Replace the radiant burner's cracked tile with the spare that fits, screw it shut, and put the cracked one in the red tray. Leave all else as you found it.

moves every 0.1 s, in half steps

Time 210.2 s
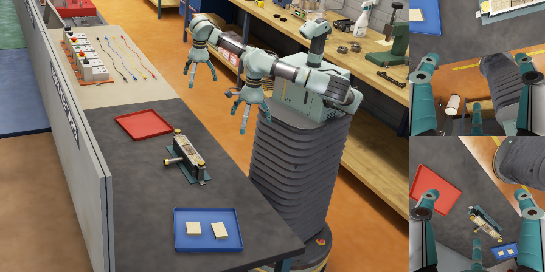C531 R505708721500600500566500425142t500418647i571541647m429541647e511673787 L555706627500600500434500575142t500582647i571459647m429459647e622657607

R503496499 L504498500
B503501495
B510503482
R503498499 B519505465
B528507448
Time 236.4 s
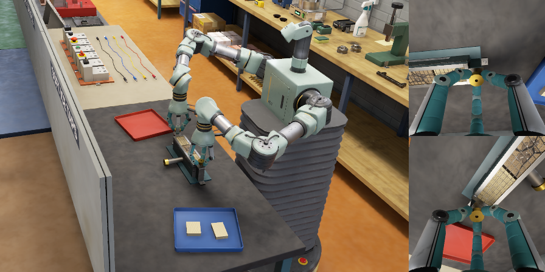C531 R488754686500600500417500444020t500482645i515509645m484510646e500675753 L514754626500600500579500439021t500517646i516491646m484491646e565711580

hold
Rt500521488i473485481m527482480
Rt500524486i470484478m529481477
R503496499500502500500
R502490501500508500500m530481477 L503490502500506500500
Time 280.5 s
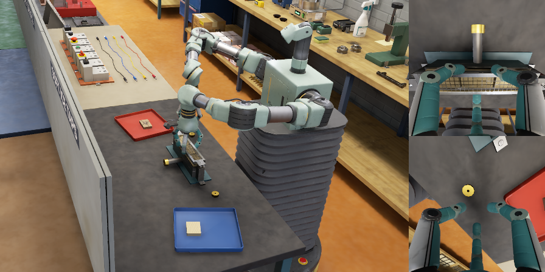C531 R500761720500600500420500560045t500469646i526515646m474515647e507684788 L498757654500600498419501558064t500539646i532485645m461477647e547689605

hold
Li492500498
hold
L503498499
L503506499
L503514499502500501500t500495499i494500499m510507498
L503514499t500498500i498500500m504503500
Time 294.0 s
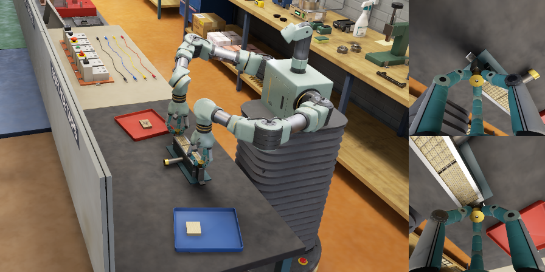C531 R487756686500600500425500566020t500482645i516509645m484509645e498682754 L514756626500600500400500492021t500518645i515490645m483492646e566691579

R503498502499638502500 L503496502500634500500
R503498502499638502500 L503496502500634500500
R503498502500638500500 L503496502500632500500
R502498501500638500500 L503496499500632500500
R502498501500638500500 L503496499500632500500
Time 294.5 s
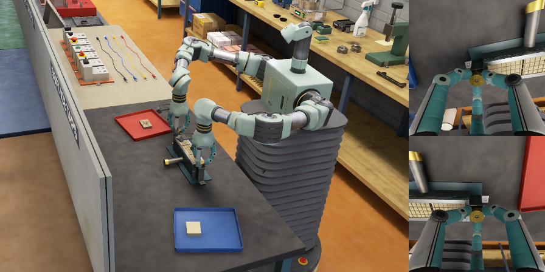C531 R487756686500600500509500600020t500482645i516509645m484509645e498685755 L514756626500600500432500574021t500518645i516491645m483491646e567686580

R502498501502638501500 L503496499500632500500
R502498501502638501500 L502496501500632500500
R502498501500638500500 L502496501500632500500
R502498501500638500500 L502496501500632500500
R502498501500638500500 L502496501500632500500i472517479m531516477
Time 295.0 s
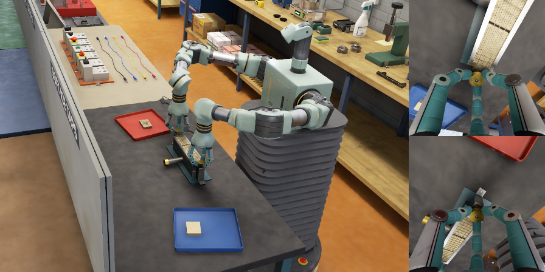C531 R487756686500600500594500533020t500482645i515509645m484509645e497690755 L514756626500600500535500594021t500518646i516491645m483491646e567682581

R502498501500638500500 L502496501500634500500
R502498501500638500500 L502496501500634500500
R502496501500638500500 L502496501500634500500
R502498501502638501500 L502496501500626500500t500482491i478513486m524513485
R502498501502638501500 L502496501500592500500t500494497i492505496m509505496
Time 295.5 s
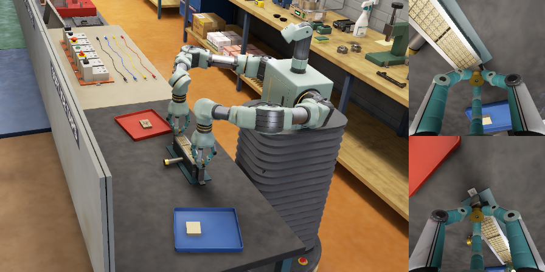C531 R487756686500600500576500435020t500482645i515509645m484509645e496696756 L514756626500600500598500522021t500518646i516491646m484491646e567678582

R502498501502632501500t500517491i478487485m523486485 L502496501499544502500t500501500i501500500m499500500
R502498501499596502500t500506497i492495496m508495496 L502496501500474500500t500502500i501499500m498499500
R501498503500546500500t500499500i500501500m499500500 L502498501500414500500t500503500i502498500m498498500
R501498503500474500500t500498500i501501500m498501500 L502498501500376500500t500503500i503498500m497498500
R501498503500416500500t500497500i502502500m497501500 L502498501500364500500t500508500i506496500m494497500
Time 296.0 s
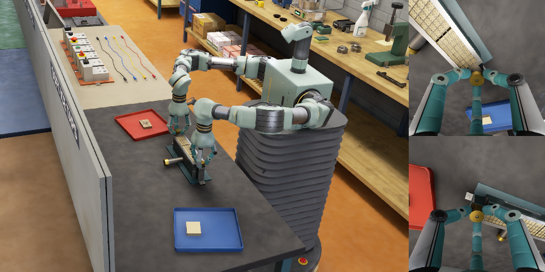C531 R487756686500600500528500404025t500480645i517511646m482511646e496699756 L514756626500600500591500540028t500522646i519489646m481489646e567679582

R502498501500378500500t500496500i503501500m497501500 L502498501500362500500
R502498501500366500500t500493500i507503500m493504500 L502498501500362500500m496498500
R502496501500364500500t500494501i507503501 L503498502500362500500
R502496501500364500500i505502501m496503501 L503498502499362502500
R504496500500364500500t500498501 L503496502499362502500
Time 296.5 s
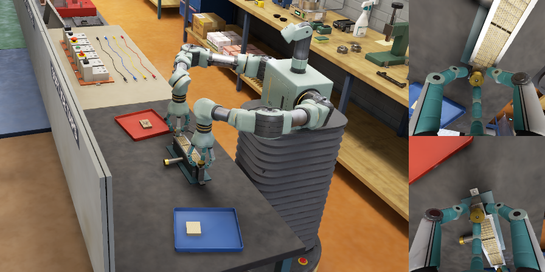C531 R487756686500600500595500469040t500472646i524514646m476514646e497693756 L514756626500600500511500599041t500529646i524486646m476486646e567682581

R504498500500364500500 L502498501499362502500i501499500
R503498499500364500500 L502498501502362501500
R502498501500364500500 L502498501502362501500
R502496501500364500500 L503498499500362500500
R502496501500364500500 L503498499500362500500
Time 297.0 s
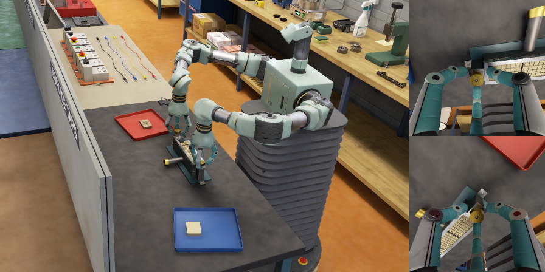C531 R487756686500600500576500565041t500472647i525514647m475515647e497688755 L514756626500600500420500560042t500529646i525486646m475486646e567687580

R502496501500364500500 L502498501500362500500
R502498501501364498500 L502498501500362500500
R502498501500364500500 L502498501500362500500
R502498501500364500500 L502498501500362500500
R503498502500364500500 L502496501500362500500e496534500
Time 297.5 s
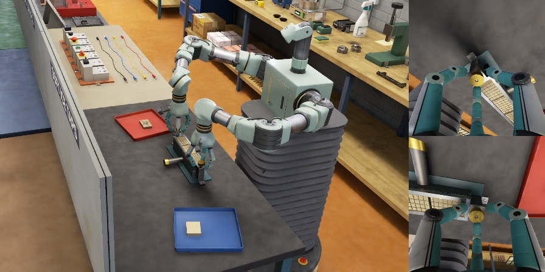C531 R487756686500600500494500600041t500472647i525514647m475515647e498683754 L514756626500600500404500471042t500529646i525485646m475486646e567692579

R503496502500364500500 L503498502500362500500
R502498501501364498500 L503498502500362500500
R502498501501364498500 L503498502500362500500
R502498501500364500500 L502498501500362500500
R502498501498364499500 L502498501500362500500
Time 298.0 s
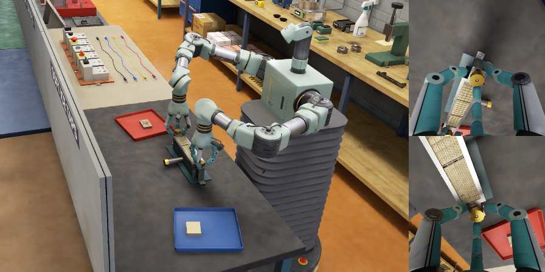C531 R487756686500600501407500537041t500472647i525514647m475515647e499680753 L514756626500600500487500401042t500529646i525485646m475486646e566699579

R502496501498364499500 L502498501500362500500
R502496501500364500500 L502498501500362500500
R502496501500364500500 L502498501500364500500
R502498501500370500500t500504500i496498500m504497500 L502498501500370500500t500497500i497502500m503501500
R502498501500406500500t500512500i490494500m510494500 L502498501500404500500t500489500i490505500m510505500
